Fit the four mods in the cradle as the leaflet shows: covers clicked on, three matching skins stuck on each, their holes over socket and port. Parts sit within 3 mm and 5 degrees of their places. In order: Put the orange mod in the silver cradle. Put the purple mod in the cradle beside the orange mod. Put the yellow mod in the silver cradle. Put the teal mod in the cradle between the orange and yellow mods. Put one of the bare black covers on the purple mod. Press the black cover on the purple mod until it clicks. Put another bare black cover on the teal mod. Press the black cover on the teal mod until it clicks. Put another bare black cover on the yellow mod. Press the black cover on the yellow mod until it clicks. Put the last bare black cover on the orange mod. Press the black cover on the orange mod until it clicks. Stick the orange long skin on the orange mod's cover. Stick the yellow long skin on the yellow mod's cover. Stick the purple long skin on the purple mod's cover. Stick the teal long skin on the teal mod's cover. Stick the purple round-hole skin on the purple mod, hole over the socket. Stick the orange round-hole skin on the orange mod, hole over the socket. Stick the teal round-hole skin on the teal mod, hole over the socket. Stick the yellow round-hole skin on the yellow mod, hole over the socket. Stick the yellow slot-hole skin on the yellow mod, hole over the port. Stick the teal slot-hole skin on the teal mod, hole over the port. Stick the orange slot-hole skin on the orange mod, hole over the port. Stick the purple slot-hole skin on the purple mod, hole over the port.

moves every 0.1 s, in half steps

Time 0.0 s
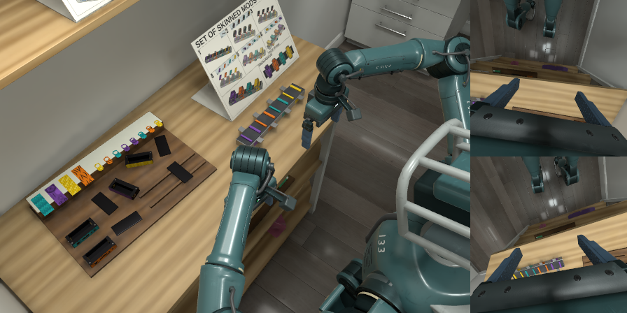C553 R545704422500600500431500428110e616662441 L498709364500600501430500428110e484667291

hold
R500494500 L500494500
R500480500e500482500 L500480500e500482500
R500464500e500464500 L500464500e500464500
R500454500e500454500 L500454500e500454500
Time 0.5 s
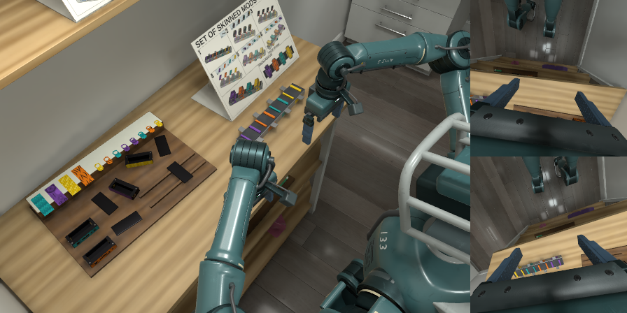C553 R545699422500600500431500428110e616658441 L498704364500600501430500428110e484663291

R500456500e500456500 L500456500e500456500
R500462500e500458500 L500462500e500458500
R500476500e501472501 L500476500e499472499
R500492500 L500492500
hold
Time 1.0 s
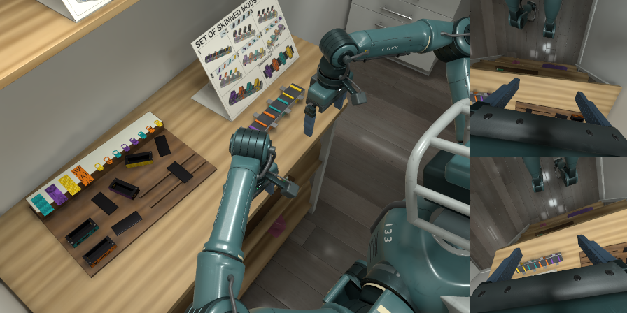C553 R545692422500600500431500428110e616649441 L498697364500600501430500428110e484655291

hold
hold
B500500499
B504501493
B511502481
B520502467
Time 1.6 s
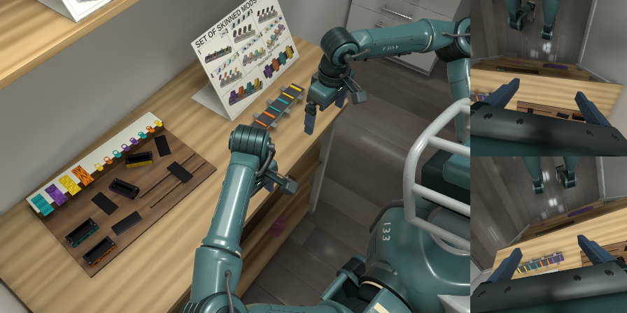C553 R546692424500600500429500430110e617649442 L497697367500600501429500430110e482655295

B528503454
B534503444
B539503435
B542503429
B544504425
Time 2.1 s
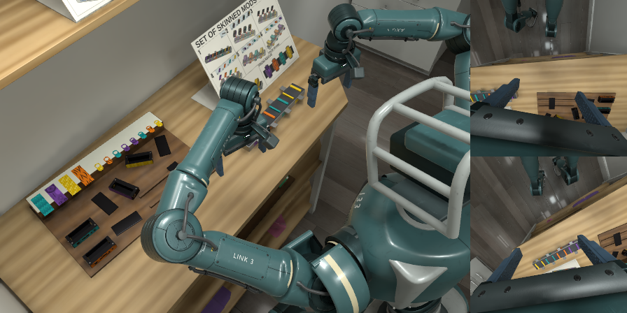C553 R553692446500600500415500447110e626649448 L493697401500600501415500447110e463655333

B545504424
B544504426
B541503430
B537503437
B532503446
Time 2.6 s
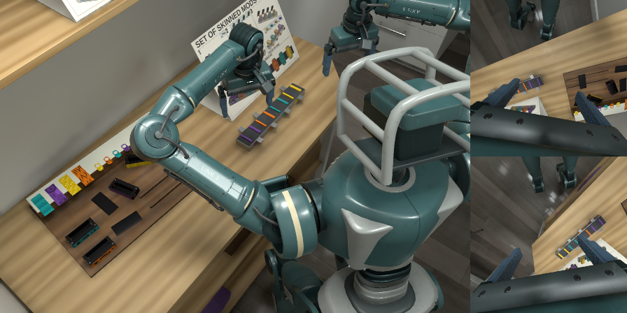C553 R568692469500600500404500471110e639649452 L498697442500600501404500471110e451655385

B525503458
B517502471
B509501484
hold
hold
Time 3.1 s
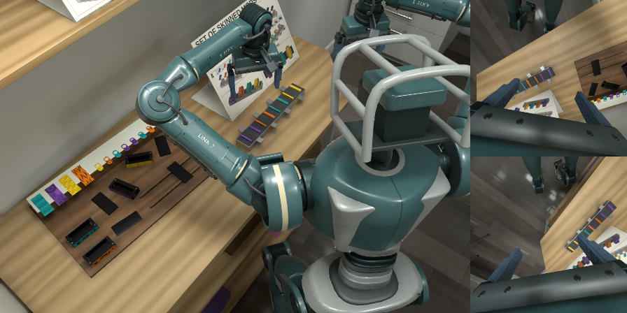C553 R575692477500600499402500480110e644649452 L503697456500600501402500480110e451655404

hold
hold
hold
R509506497500510500460 L482512485500490500460
R517512493500520500460 L464524470500480500460
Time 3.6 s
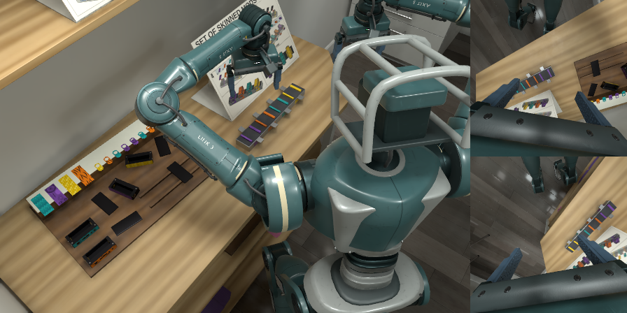C553 R576692476500600500402500483108e645649452 L502698455500600501403500478110e450656402

R526516490500530500460 L446536457500470500460
R530518488500536500460 L437542450500464500460
R532522487500538500460 L433546447500462500460
R532522487500538500500e533500481 L433546447498462500468e460556429
R532520487500540500500 L433546447498460500500
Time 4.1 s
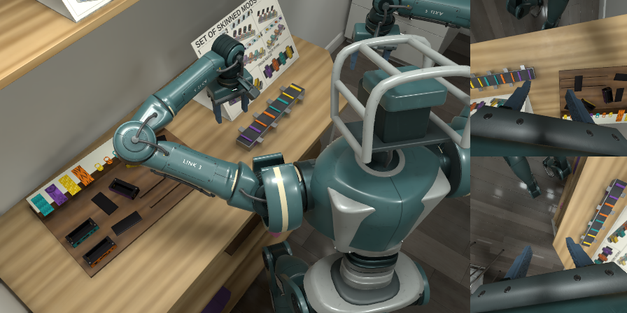C553 R583698473500600500401500514063e653650448 L485709442500600501415501448065e437669386

R532520487500540500500 L433544447500460502500
R532522487500538500500 L433546447500462502500
R534522487500538500500 L433546447500462500500
R534522487500538500500 L431546447498462500500
R532522487500538500500e530504478 L431544447498462502500
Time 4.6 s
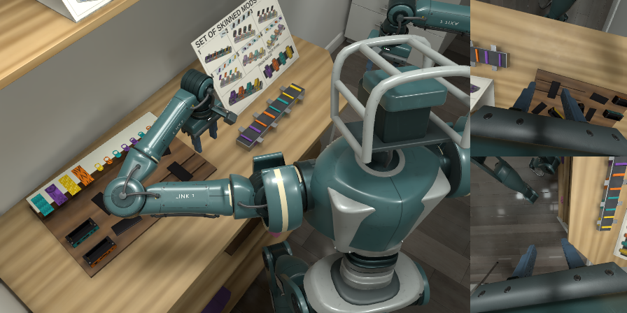C553 R592703469499600500413499549050e662653444 L467722428501600501439501421051e432692366

R532522487500540500500 L433546447500462502500
R532520487500540498500 L433544447500462500500e521574428
R534520487500538498500 L431540449498460500500e525552425
R534522487500538500500 L431534449498460502500e528532421
R532522487500538500500 L431528449500462502500e531516426
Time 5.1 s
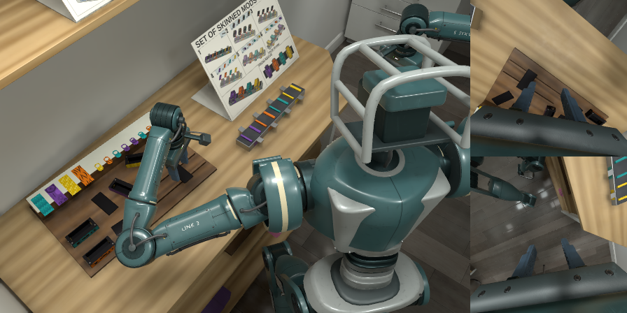C553 R601709466500600500436500577050e670655438 L449733413501600500471500404051e437710346

R532522487498538500500e530524486 L431520447500462502500e535500430
R532520487500540500500e534534491 L431516447500462502500e532486434
R534522487500540500500 L433514449500460500500e531474442
R532522487500538500500 L433512449500460500500e530464446
R530520488500538500500e528530486 L431512447500462500500e530458452
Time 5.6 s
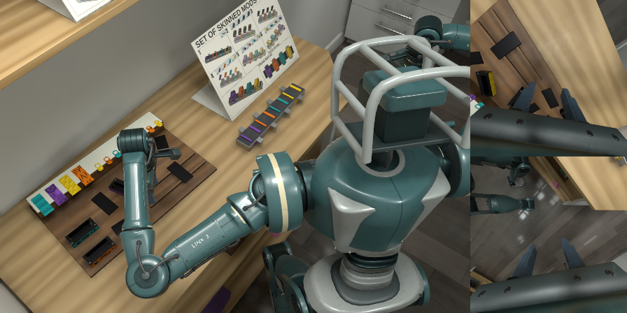C553 R610715462500600500468500595050e679662434 L431738399501600500508500400051e446706329

R528518490500538500500e526536492 L431512447500462502500e528450460
R524516491500538500500 L433512449500462502500e523450467
R520514491498538500500 L433510449500462500500e519466479
R517510492500538500500 L431510447500460500500e512486486
R513508494500540500500 L431512447500460502500e510498489
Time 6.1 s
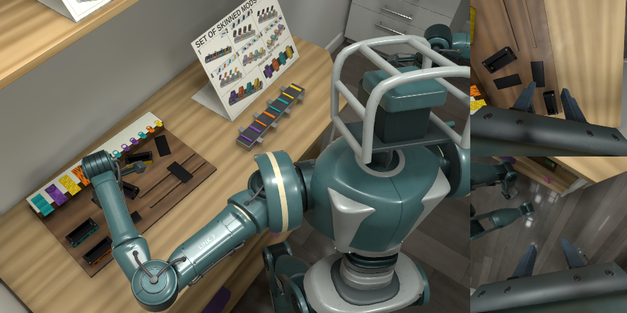C553 R616719460500600500503500600050e685670431 L412741384501600500542500409051e452697322

R509506497500540500500e507512497 L431512449500462502500e505498497
R507504497500538500500e506520503 L433516447500462500500
R504502499500538500500 L434518452500464500500
R502502500500538498500 L449524462500472502500
R500500500500538498500 L467528475498480502500
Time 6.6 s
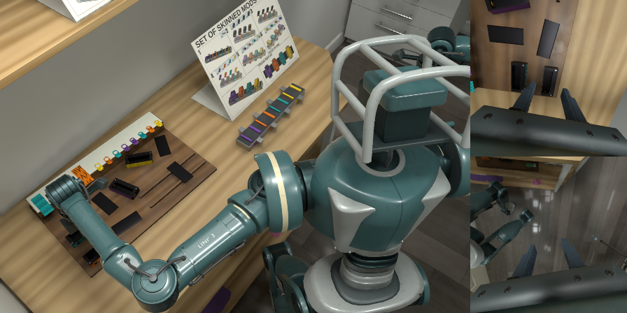C553 R617720459500600500539500592050e686672430 L396745371500600500569500428051e452696322

R500500500500538500500 L484518487
R500500500500538502500
R500500500500538500500 L500500500
R500500500500538500500
R500500500500530500500e499492496
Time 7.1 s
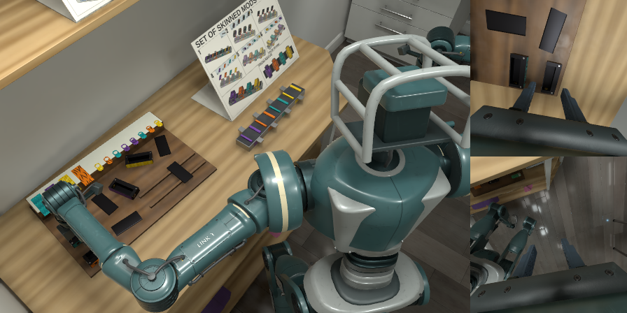C553 R617720459500600500569500573050e686672430 L393748369500600500572500431051e451696322

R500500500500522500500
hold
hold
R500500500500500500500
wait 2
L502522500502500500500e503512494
